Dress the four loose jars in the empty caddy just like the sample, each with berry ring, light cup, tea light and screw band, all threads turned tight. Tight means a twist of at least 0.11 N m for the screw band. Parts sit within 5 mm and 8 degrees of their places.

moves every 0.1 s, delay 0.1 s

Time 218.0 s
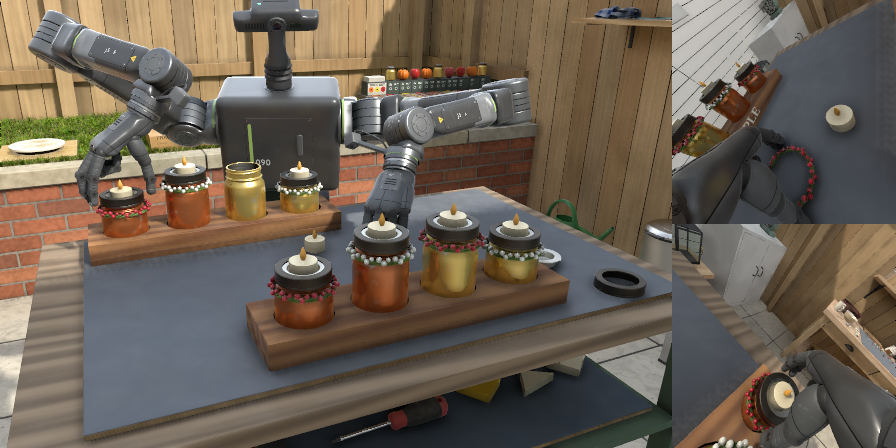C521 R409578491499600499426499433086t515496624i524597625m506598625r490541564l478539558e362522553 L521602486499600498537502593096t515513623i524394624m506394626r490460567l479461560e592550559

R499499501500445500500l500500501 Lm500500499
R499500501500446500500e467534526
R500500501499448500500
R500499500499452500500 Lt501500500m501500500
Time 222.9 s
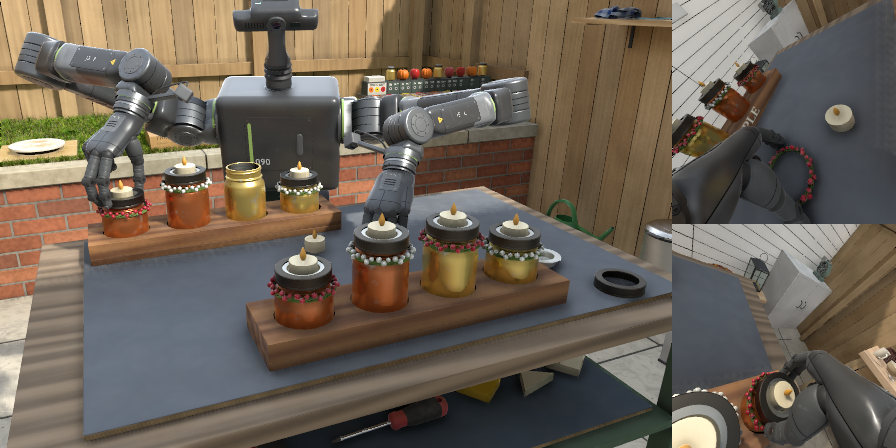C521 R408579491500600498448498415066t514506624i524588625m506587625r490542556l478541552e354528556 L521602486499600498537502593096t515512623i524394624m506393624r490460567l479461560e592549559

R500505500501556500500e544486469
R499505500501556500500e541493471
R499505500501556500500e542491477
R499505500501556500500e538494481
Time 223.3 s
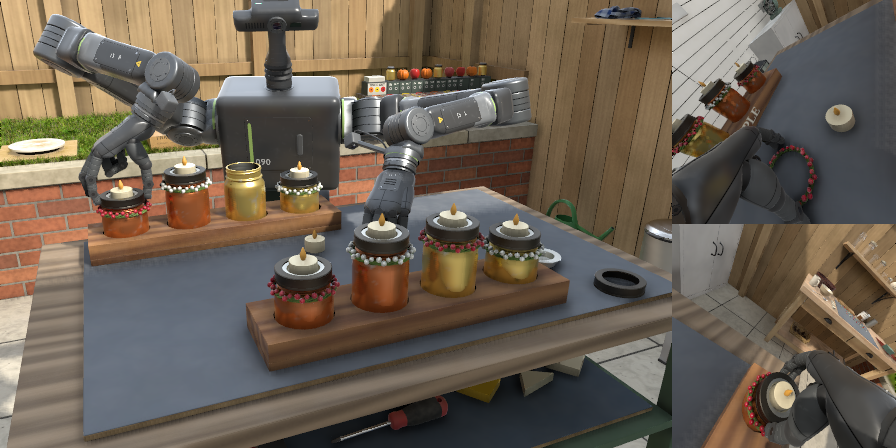C521 R408579491499600499403499476066t513506624i524588625m506587625r490543556l478542551e372521545 L521602486499600498537502593096t515512623i524394624m507394625r490460567l479461560e592549559

R499505500501553500500e534495485
R499505500501548500500e527499488
R499504500500535500500t506535495e516502491
R499504500500523499500e507505493
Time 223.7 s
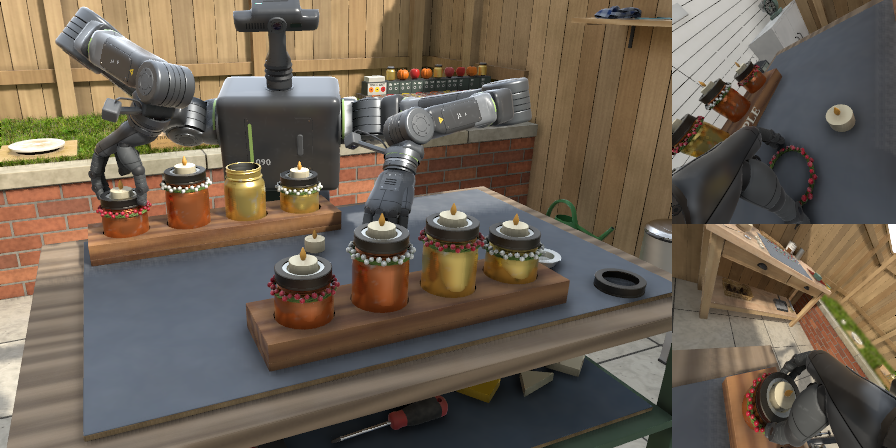C521 R409579491498600501412498548066t512506624i524588625m506588625r490543555l478542551e386518539 L521602486499600498537502593096t515512623i524394624m507394625r490460567l479461560e592550559

R499504501500512499500 Lm499500501
hold
Rt508535495m499484498
Lm499500500
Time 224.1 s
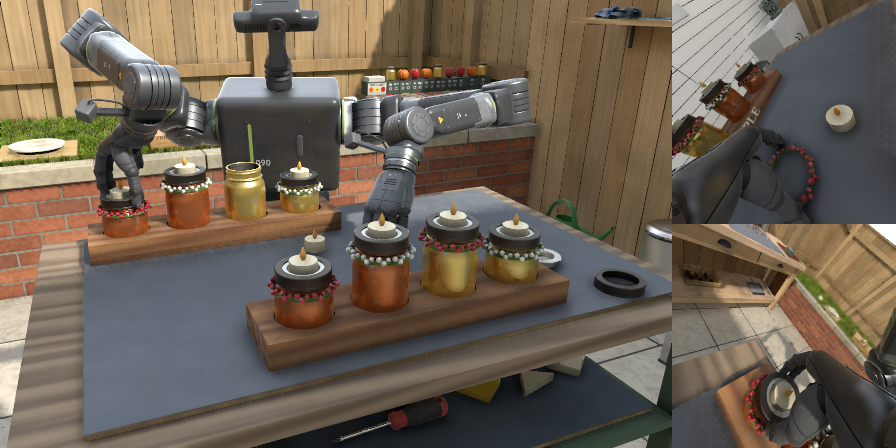C521 R409579491498600501424498565066t513506624i524588625m507588625r490543555l478542551e388519537 L521602486499600498537502593096t515512623i524394624m507394626r490460567l479461560e592550559

hold
hold
Rt508535495
hold
hold
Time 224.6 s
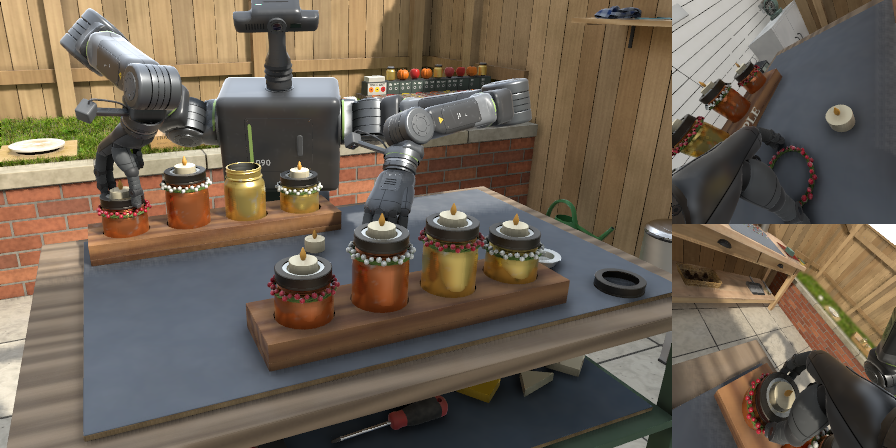C521 R409579491498600501424498565066t513506624i524588625m506588625r490543555l478542551e388519537 L521602486499600498537502593096t515512623i524394624m507394625r490460567l479461560e592550559

hold
Lm499500500
hold
Rt508535494m499484498
hold
Lm498499500
hold
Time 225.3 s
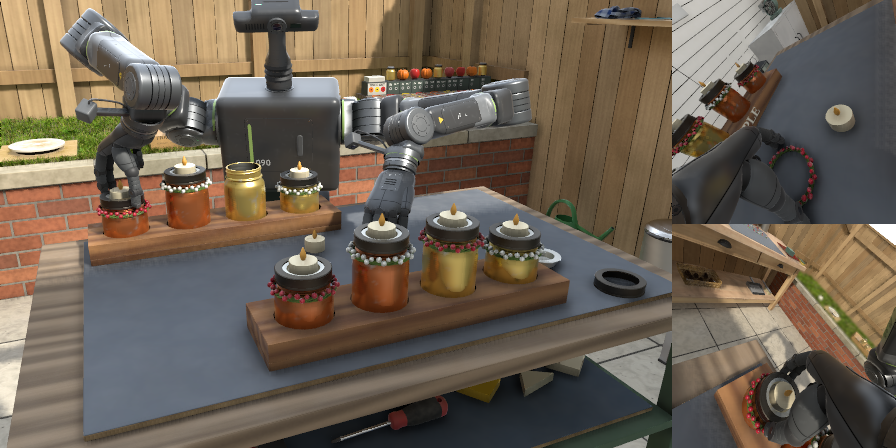C521 R409579491498600501424498565066t514506624i524588625m506588625r490543555l478542551e388519537 L521602486499600498537502593096t515512623i524394624m506394625r490460567l479461560e592550559

hold
Lm499500500
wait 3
Lm500501500
hold
hold
Lt501500499
Lt501501499m500501501
Lt500502499
Lt500500501
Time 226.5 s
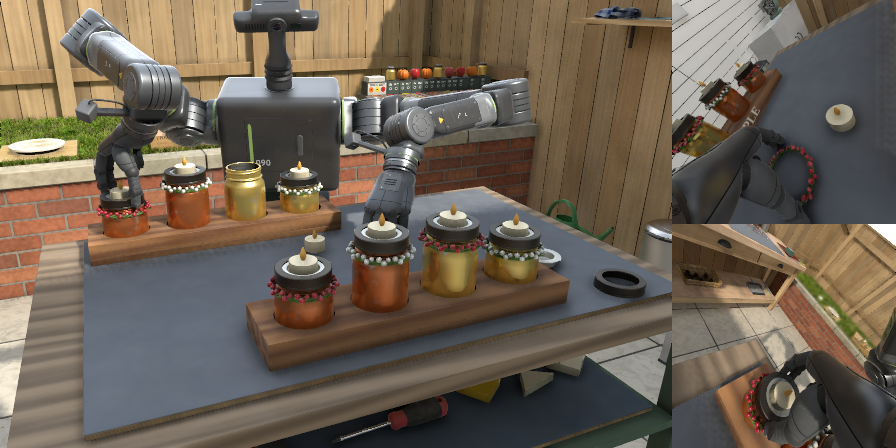C521 R409579491498600501424498565066t515507624i524588625m506588625r490543555l478542551e388519537 L521602486499600498537502593096t516513622i524394624m506393625r490460567l479461560e592550559

hold
Rt506529496i498484499m500486498 Lt500494502i500504501m500502500
R498502500t503512500i499494500m500494500 L499499500t500492502i500510502m500505500
R498499500t500499500i500501500m500501500 L499497500i500509501
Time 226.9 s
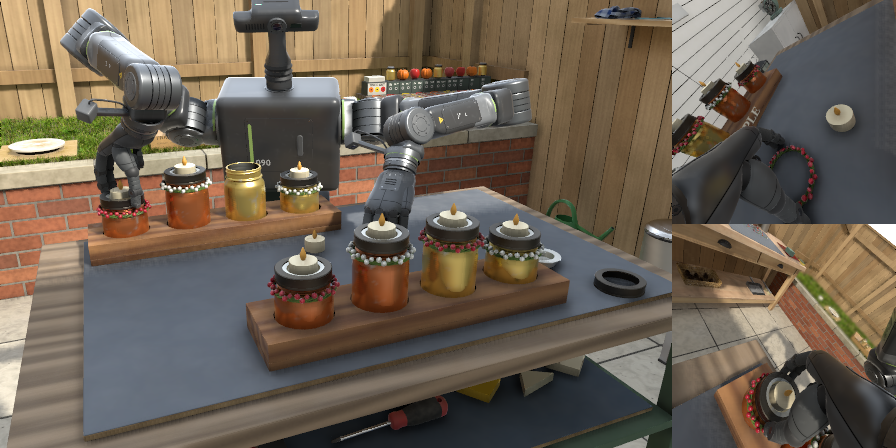C521 R409579491498600501424498565067t515506624i524588625m506588625r490543555l478542551e388519537 L521602486499600498537502593096t515511623i524397625m506393625r490460567l479461560e592550559

R499498500t500499500i500501500 Lt500494501i500506500m500505500
R499498501t501499500i500502500m500502500 Lt500501500i500499500m500505500
Rt501499500i500502500m500502500 Lm500505500
Rt501496500i500504500m500504500 Lm500505500
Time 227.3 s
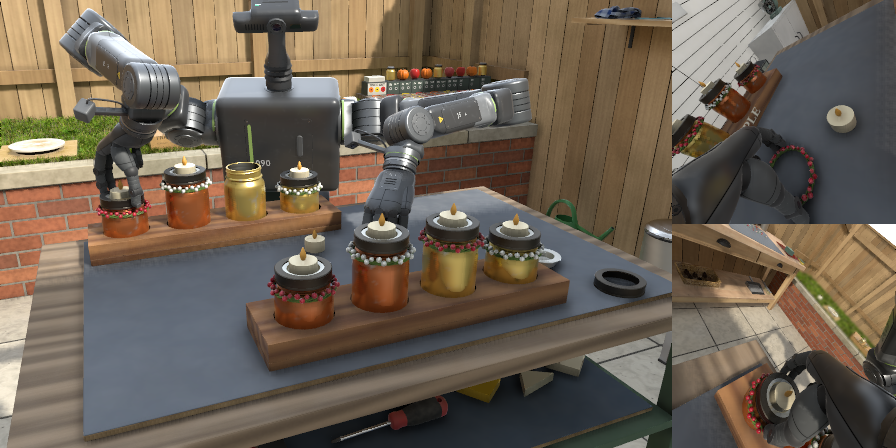C521 R408579491499600501424498565072t514504624i524591625m506590625r490543555l478542551e387519538 L521602485499600498537502593092t515508624i524401625m506400625r490460567l479461560e592550559

R499497501500498500500t501491500i500508500m500508500r500499502l500500503 Lm500505500
R499494501500495500500t500493500i500505500m500506500r500498506l500499504 Lm500505500
R499489501500489500500t500497500i500502500m500502500r500499504l501498506e503492505 L499499501m500505500
R500484501500484500500r500499506l501499503e502489508 Lt500496501i500501500m500501500
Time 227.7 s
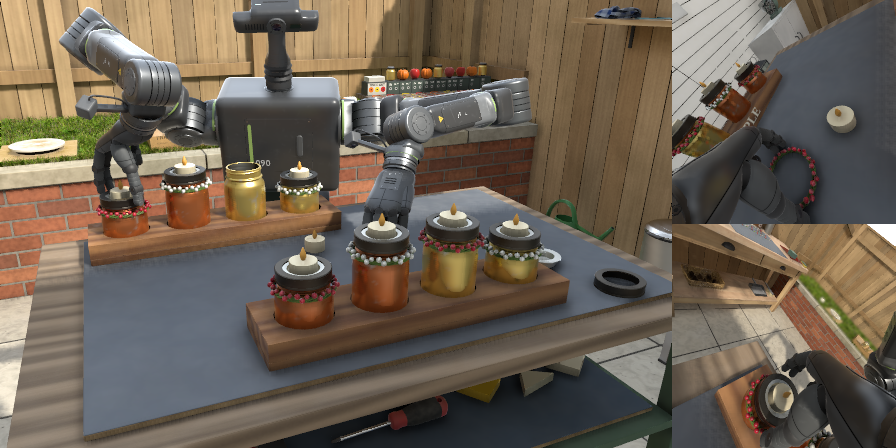C521 R408578491499600501421498562087t515496624i524597625m506597625r490541559l478541554e387518538 L521602485499600498537502593091t515509624i524401625m506406625r490460567l479461560e592549559

R499480501500482500500t500501500r500499505e500489509 L499494501t500491502i500503501r500499498l500499498
R496480500500483500500r500499505l500500502e497491510 L499489501r500500497l500500497
R491481498500483500500t500501500r500500502 L498479501t499494501m500503500r500500497
R486483496500482500500r500500501 L496470502t499496501i500502500m500505500r500500497l500500498
